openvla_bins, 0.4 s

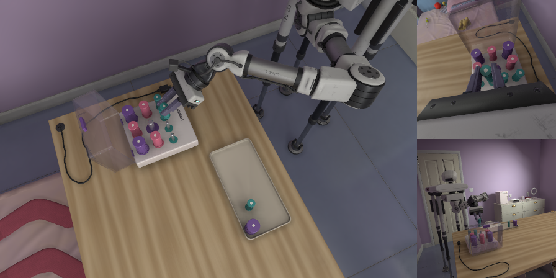R -130 -91 893, -72 54 44, -39 -84 38, 22. Base. Camera 959, 0 -40 -92

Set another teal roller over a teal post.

127 133 135 128 128 128 1 128 128 128
